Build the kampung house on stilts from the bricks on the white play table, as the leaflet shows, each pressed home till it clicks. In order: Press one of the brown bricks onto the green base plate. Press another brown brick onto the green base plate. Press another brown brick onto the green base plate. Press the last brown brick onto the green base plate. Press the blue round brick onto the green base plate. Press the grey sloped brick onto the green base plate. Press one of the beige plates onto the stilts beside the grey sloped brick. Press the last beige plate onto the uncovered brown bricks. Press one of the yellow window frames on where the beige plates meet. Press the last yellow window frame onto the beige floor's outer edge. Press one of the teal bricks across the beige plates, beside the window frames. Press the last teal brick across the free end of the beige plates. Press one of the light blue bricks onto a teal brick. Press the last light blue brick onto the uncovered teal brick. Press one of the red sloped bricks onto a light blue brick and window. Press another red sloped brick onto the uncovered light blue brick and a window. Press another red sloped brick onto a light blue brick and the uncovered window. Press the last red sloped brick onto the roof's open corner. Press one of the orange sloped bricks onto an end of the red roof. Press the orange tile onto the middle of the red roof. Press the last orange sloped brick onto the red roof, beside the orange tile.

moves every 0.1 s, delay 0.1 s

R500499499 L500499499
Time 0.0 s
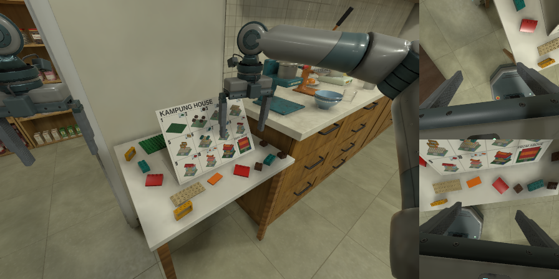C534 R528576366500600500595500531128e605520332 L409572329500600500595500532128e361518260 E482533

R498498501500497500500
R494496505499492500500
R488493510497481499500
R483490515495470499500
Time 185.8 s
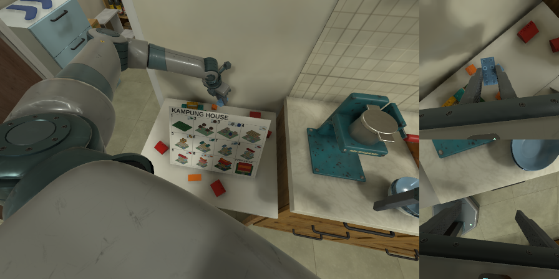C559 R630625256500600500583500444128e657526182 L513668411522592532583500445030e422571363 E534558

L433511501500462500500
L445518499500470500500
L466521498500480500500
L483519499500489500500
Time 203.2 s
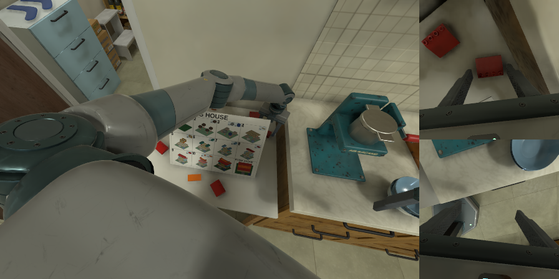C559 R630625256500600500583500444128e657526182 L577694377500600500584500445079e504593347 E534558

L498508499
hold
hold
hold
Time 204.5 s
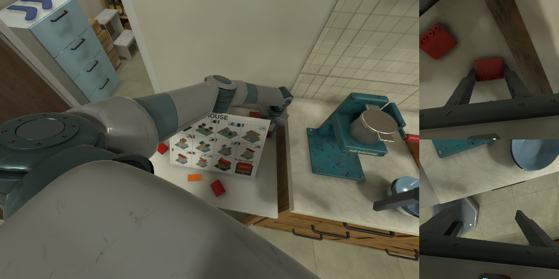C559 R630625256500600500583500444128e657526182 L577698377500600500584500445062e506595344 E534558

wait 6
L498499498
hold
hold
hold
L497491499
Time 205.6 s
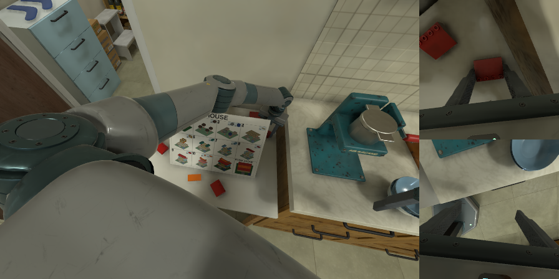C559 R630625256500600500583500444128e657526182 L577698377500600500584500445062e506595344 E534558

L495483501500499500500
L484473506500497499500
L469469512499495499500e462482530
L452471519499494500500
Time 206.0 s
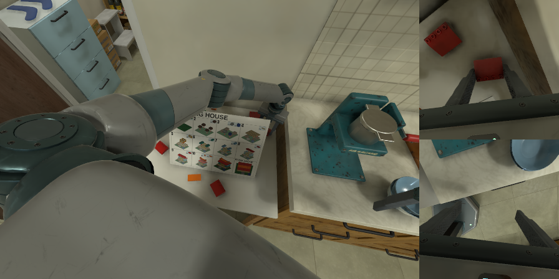C559 R630625257500600500583500444128e656526182 L574692378500600501585501447062e502593348 E534558

L441476524499492500500
L434482526499491500500
L433484527500490500500e440488521
L433485527500489500500e442488517
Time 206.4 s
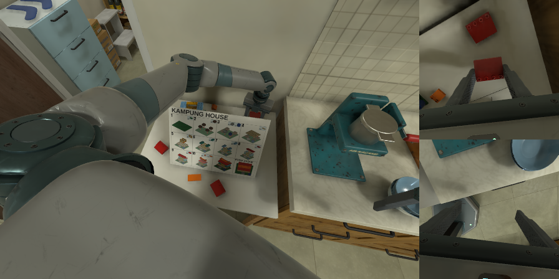C559 R630625256500600500583500444128e657526182 L552684387500600501590500456062e475586361 E534558

L433485527500489501500e445487513
L433486527499489501500e446489509
L433486527499489500500e448488507
L433486527500488500500
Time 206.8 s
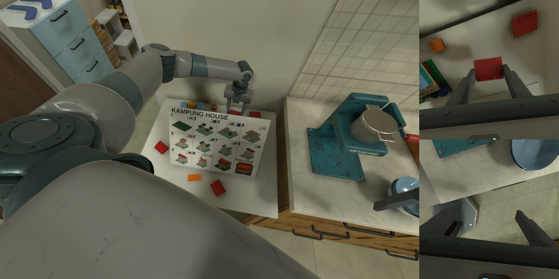C559 R630625256500600500583500444128e657526182 L532679396500600500595500467062e460583365 E534558

L433486527500488500500
L434486527500489500500
L434487527500490500500
L434488527500491501500e460487496
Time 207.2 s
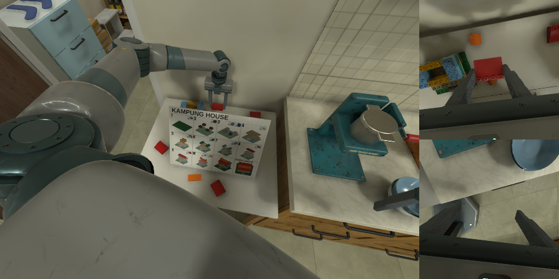C559 R630625256500600500583500444128e657526182 L509675405500600500598500481062e441578365 E534558

L436492526500491501500
L446500522500493501500
L458509517500495500500
L475515509500497500500
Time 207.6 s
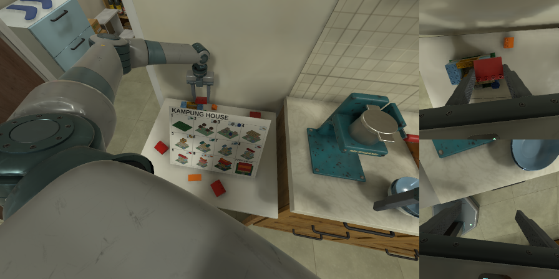C559 R630625256500600500583500444128e657526182 L488673414500600500600500491062e428575364 E534558

L487515504
hold
hold
L500500499
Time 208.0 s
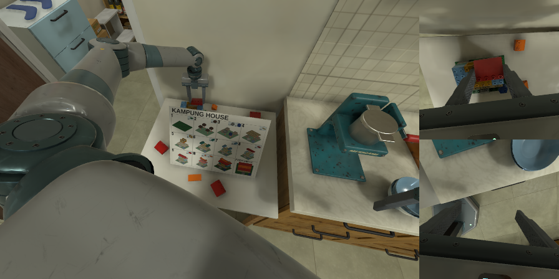C559 R630625256500600500583500444128e657526182 L483678416499600500600501493062e426577363 E534558

hold
hold
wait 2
L501498499
hold
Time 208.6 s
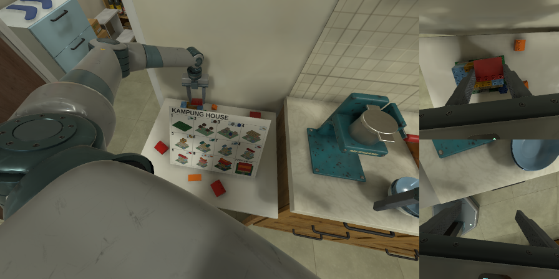C559 R630625256500600500583500444128e657526182 L483678416499600500600501493062e426577363 E534558

hold
L500499499
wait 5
L499501500
L499502500
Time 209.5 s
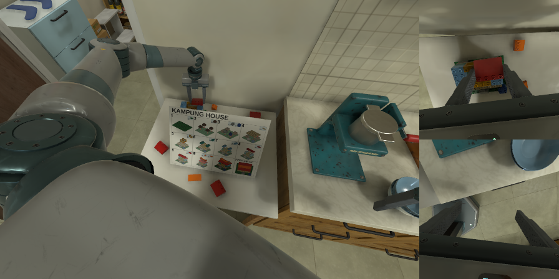C559 R630625256500600500583500444128e657526182 L484678416500600500600500493062e426577363 E534558

L499504500
L499503500
hold
L498500499
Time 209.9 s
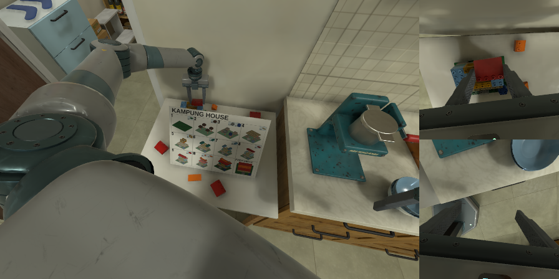C559 R630625256500600500583500444128e657526182 L484679416500600500600500493062e427578363 E534558

L499500500
L500500501
L501500500
L502500499
L501500497
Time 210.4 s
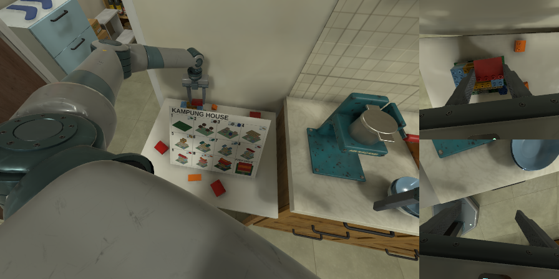C559 R630625257500600500583500444128e657526182 L484679417500600500600500493062e427578363 E534558

L500500496
L499503497
L498506499
L499509500
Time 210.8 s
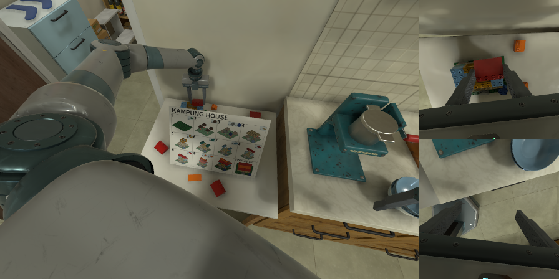C559 R630625256500600500583500444128e657526182 L484679416500600500600500493062e426578363 E534558

L499511500
hold
hold
L499504499
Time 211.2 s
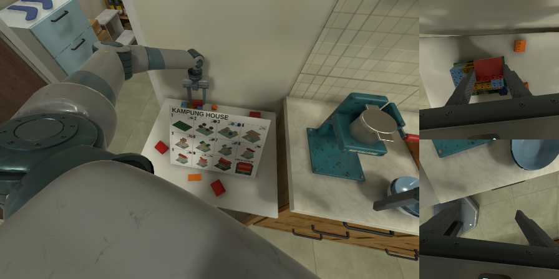C558 R630625257500600500583500444128e657526183 L484680417500600500600500493062e427579363 E534558

L499500499
hold
L499499499
hold
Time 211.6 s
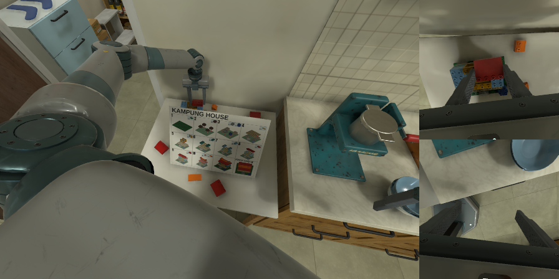C559 R630625257500600500583500444128e657526182 L484680416500600500600500493062e427579363 E534558

hold
hold
L499499499
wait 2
L499499499500500500510
L499499498500500500508
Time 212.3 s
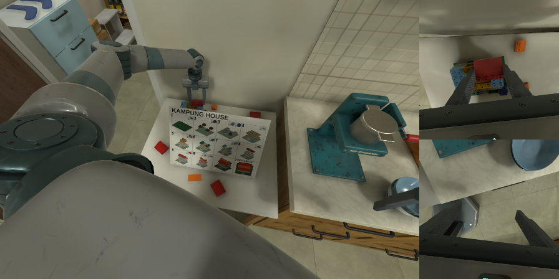C559 R630625256500600500583500444128e657526182 L484680416500600500600500493062e427579362 E534558

hold
L499499499
L499495499
L499488499
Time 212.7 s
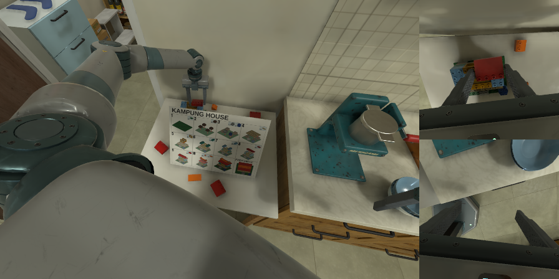C559 R630625256500600500583500444128e657526182 L484680416500600500600500493070e426579362 E534558

L497479496500499500500e494488502
L492471491500496500500e484482500
L482472481500492500500
L469481467500488500500
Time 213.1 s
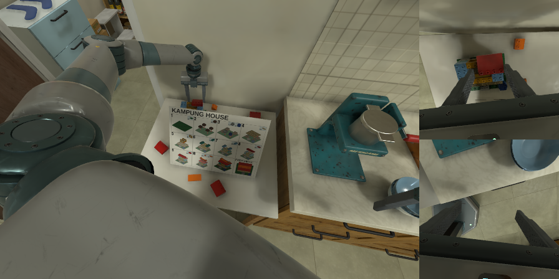C559 R630625256500600500583500444128e657526182 L482673414500600500600500495070e423575362 E534558

L458492455500484500500
L452501449500480500500
L451505447500478500497
L451507447499476499500
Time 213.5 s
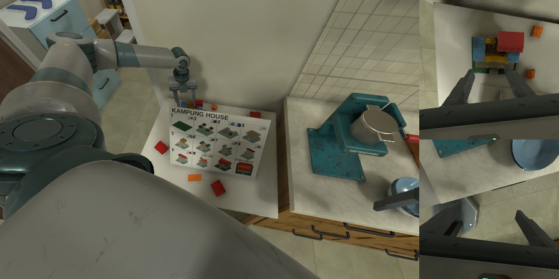C559 R630625256500600500583500444128e658526182 L468671400499600501599501515070e406570356 E534558

L451507446499475499500e453487471
L451507447499474499500e456482471
L452509446499475500496
L454511445499475500500
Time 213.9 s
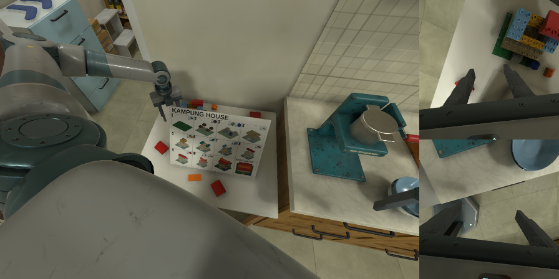C559 R630625257500600500583500444128e658526182 L451673382500600501590500544063e388566346 E534558

L459515444499477500500
L467521445500479500500
L477528452500483500500
L486534463499487500500
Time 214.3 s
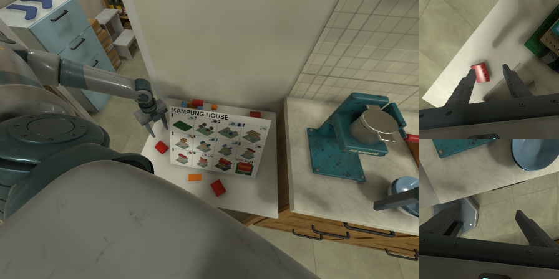C559 R631625257500600500583500444128e658526182 L438679363500600501574500567063e376561336 E534558

L493532478499491500500
L497526489499494500500
L499516495500497500500
hold
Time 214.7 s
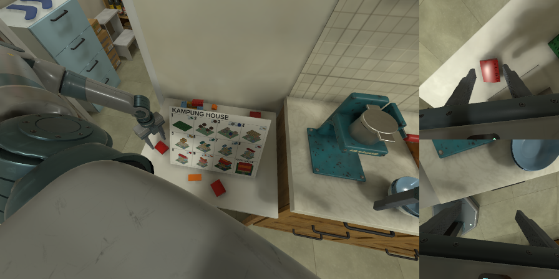C559 R631625257500600500583500444128e658526182 L435690355500600500566500575063e376564335 E534558

hold
hold
L500499500
hold
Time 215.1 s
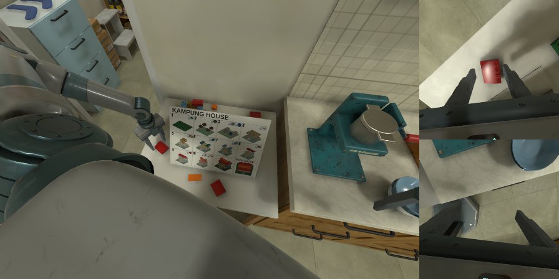C559 R630625257500600500583500444128e658526182 L435691355500600500566500575063e377565336 E534558

L500503500
L500510501
L499516501
L499518501
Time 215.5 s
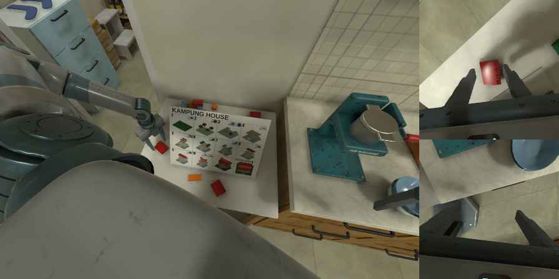C559 R630625257500600500583500444128e658526182 L435694356500600500566500575063e378567337 E534558

L499516499
L500511499
L500506499
L500502499
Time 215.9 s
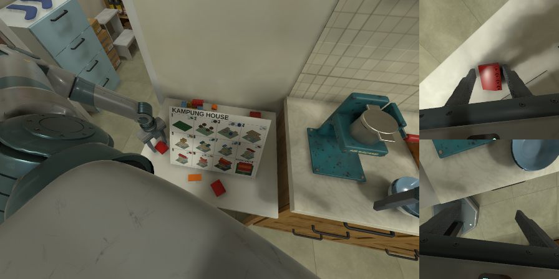C559 R630625257500600500583500444128e658526182 L435699356500600500566500575063e379569337 E534558

hold
hold
L500499499500500500460
L499499499500500500460
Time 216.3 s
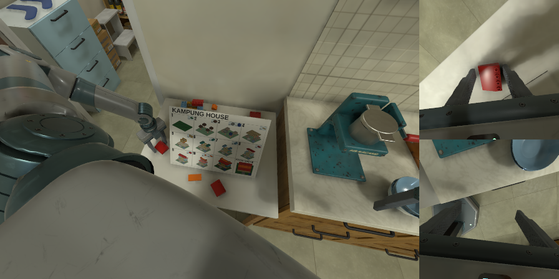C559 R630625257500600500583500444128e658526182 L435699356500600500566500575061e380570338 E534558

L499499499500500500460
L499499500500500500490
L500499499500500500490
L500499499501500500490
hold
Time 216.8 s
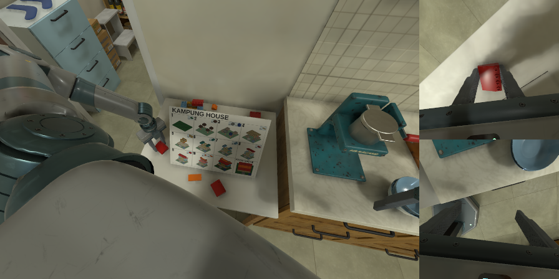C559 R630625257500600500583500444128e658526182 L435699356500600500566500575047e380569338 E534558

hold
hold
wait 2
L500492500500502500500
L501483502500505500500
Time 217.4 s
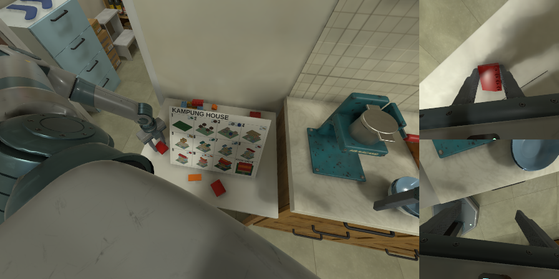C559 R630625257500600500583500444128e658526182 L435699356500600500566500575047e380569338 E534558

L504471511500515500500
L508465521500526500500
L512467533500536500500
L516474539500540500500
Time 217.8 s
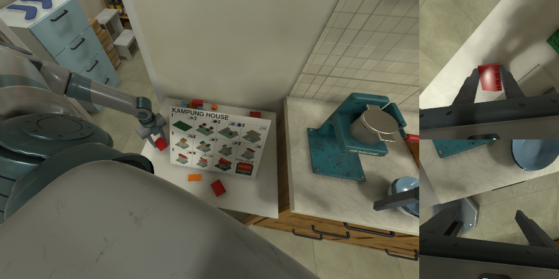C559 R630625257500600500583500444128e658526182 L436691359500600501577500564047e378566337 E534558

L520481541500542500500e516499516
L521484539500543500500
L521485537500544500500
L521485534501544500500
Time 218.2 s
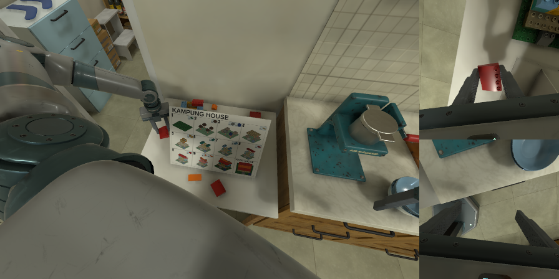C559 R630625257500600500583500444128e658526182 L443683374500600500599500513047e383565342 E534558

L521485533501543500500
L520486532501543500500
L521487533501543500500
L521487533501543500500
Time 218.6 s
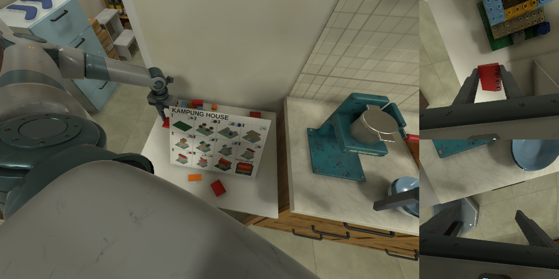C559 R630625257500600500583500444128e658526182 L449679385501600500595500468047e388566346 E534558

L522486533501543500500
L521486533500543501500
L522485535501543500500e531501520
L524485536501543500500
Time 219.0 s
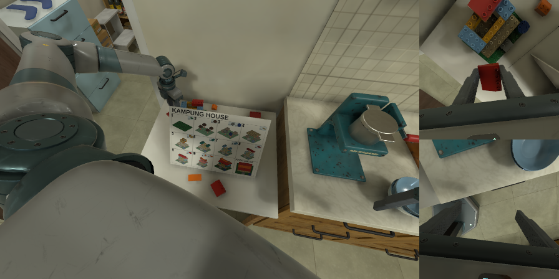C559 R630625257500600500583500444128e658526182 L457675397501600500566500425047e396567351 E534558

L525486539501542500500
L525489539501541500500
L523497537501535500500
L519505531501528500500
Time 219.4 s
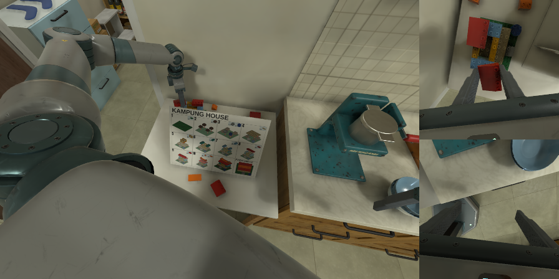C559 R630625257500600500583500444128e658526182 L465670410501600500521499402047e407568358 E534558

L512512519501518500500
L506513509501511500500
L501509502
hold
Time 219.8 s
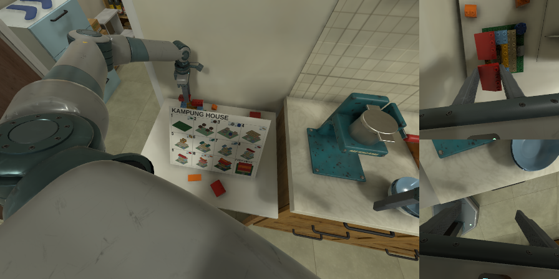C559 R630625256500600500583500444128e657526182 L471674419501600500493500400047e417572361 E534558

hold
hold
hold
hold
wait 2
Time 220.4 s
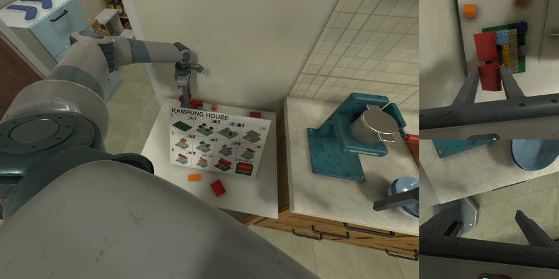C559 R630625256500600500583500444128e657526182 L471675419501600500492500400047e417572361 E534558

L500507499
L501515499
L502517499
L502512499
L502506499
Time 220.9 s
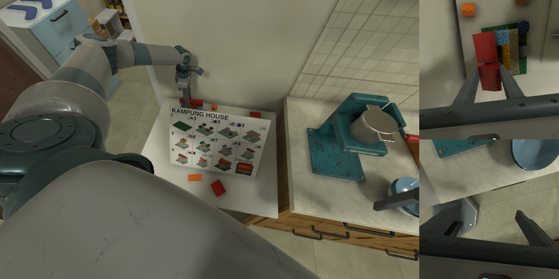C559 R630625256500600500583500444128e657526182 L471679419501600500492500400047e419574361 E534558

L501504499
L500502500
L500500501
L501499500500500500500
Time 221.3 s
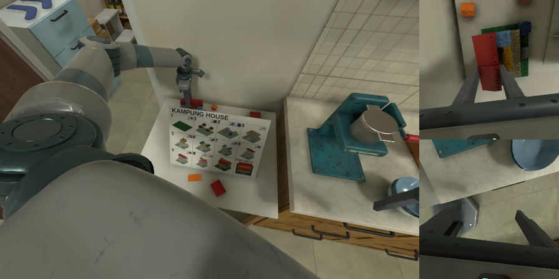C559 R630625256500600500583500444128e657526182 L471681419501600500492500400047e420576361 E534558

L501499498
L501499496
L499500496e501497501
L498502498
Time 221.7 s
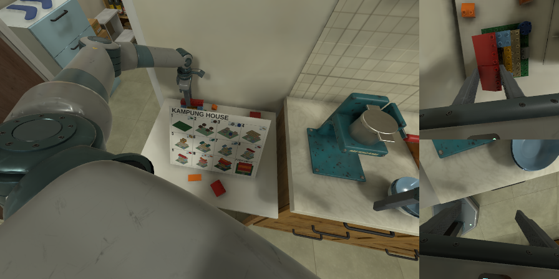C559 R630625256500600500583500444128e657526182 L472681418501600500492500400047e420575361 E534558

L498505500
L499508500
L499511500
hold
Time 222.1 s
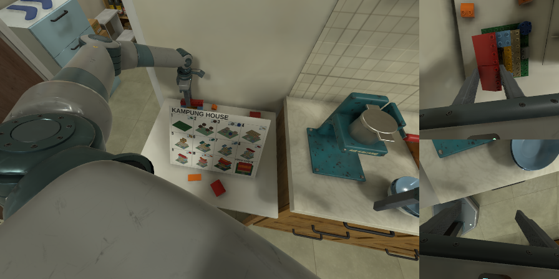C559 R630625257500600500583500444128e657526182 L472681419500600500492500400047e421575362 E534558

hold
L498504500
L498500500
L498499500
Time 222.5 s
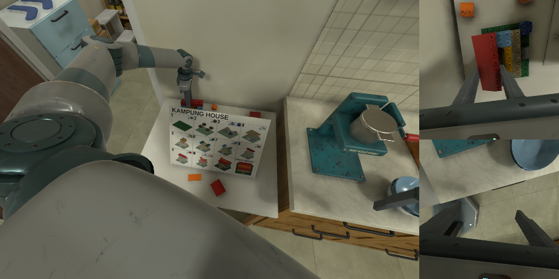C559 R630625257500600500583500444128e657526183 L472682419500600500492500400047e421575363 E534558

hold
hold
hold
hold
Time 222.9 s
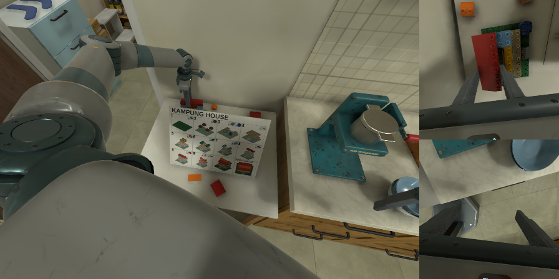C559 R630625256500600500583500444128e657526182 L471682419500600500492500400047e421575362 E534558

hold
L500499499500500500510
L500499499500500500508
hold
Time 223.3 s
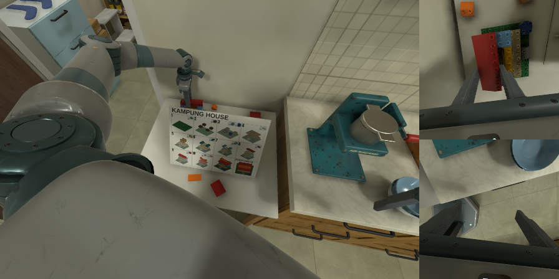C559 R630625256500600500583500444128e657526182 L471682419500600500492500400057e421575362 E534558

hold
L500497499
L500491499
L500482499500501500500
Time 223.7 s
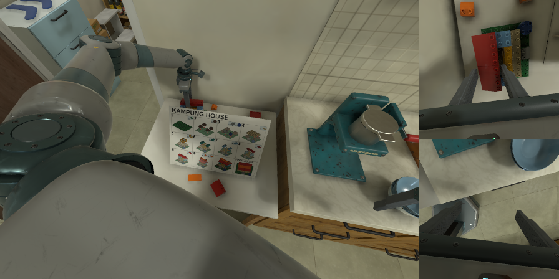C559 R630625256500600500583500444128e657526182 L471681419500600500492500400055e421575362 E534558

L502468499500503500500
L505457498500507501500
L516456496500511502500
L527463494500515503506
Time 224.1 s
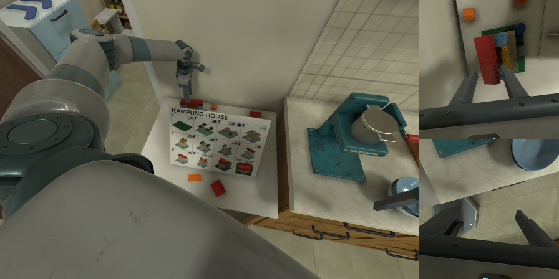C559 R630625256500600500583500444128e657526182 L473670418500600500487500401055e418571362 E534558

L541476492501518503500e529491512
L552488491501522504511
L562498489502527505500
L567504489503531505506
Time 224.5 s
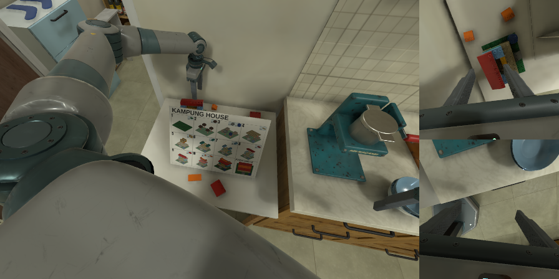C559 R630625257500600500583500444128e657526182 L487663416496600502465500406067e424567365 E534558

L570507488503533505500
L571507489504535505506e564506506
L571508489505536505500e564505503
L571509490506537504500e564506500
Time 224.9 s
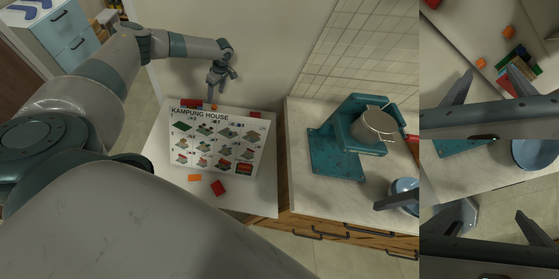C559 R630625256500600500583500444128e657526182 L512666412491599508431500428079e444569368 E534558

L571512491506536504500e562509495
L571515492506536503500
L570519493506534502500
L569523494507533501500
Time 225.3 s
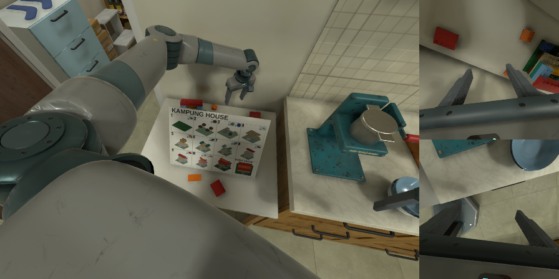C559 R630625256500600500583500444128e657526182 L540671410493598520405499470079e471573366 E534558

L567527495506530500500
L563531495506527499500
L552533496505522499500
L538533497504517499500
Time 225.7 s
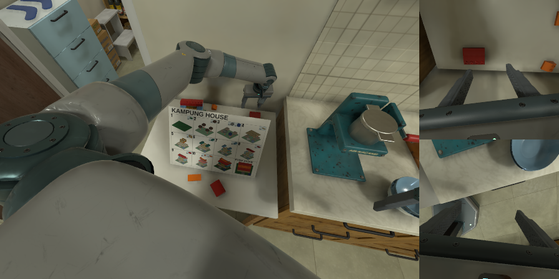C559 R630625256500600500583500444128e657526182 L562682408500596527400500503079e490582358 E534558

L521528499503511499500
L508520500
L500511500501502499500
L499504500
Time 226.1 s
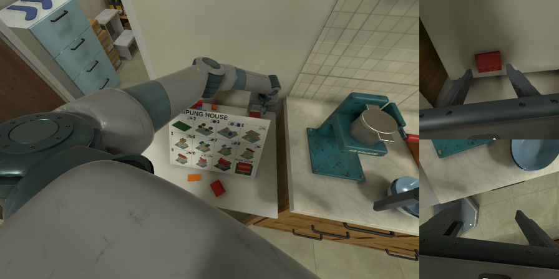C559 R630625256500600500583500444128e657526182 L568690408504596529401500513079e497588353 E534558

hold
hold
hold
hold
